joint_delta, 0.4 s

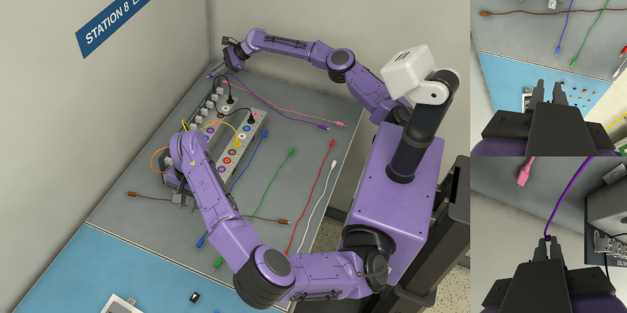R joints 99 42 61 39 -19 -52 123, 767 -418 110, 67 33 -67, -62 74 -26, 11. L joints 137 42 57 94 -28 -111 -11, 519 238 232, 7 11 -99, -100 -2 -7, 21. Torso joints 699. Base. Camera 149 740 1149, 27 -59 -76, -91 -42 0

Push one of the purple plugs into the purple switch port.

R603497445567426420476489 B500500500
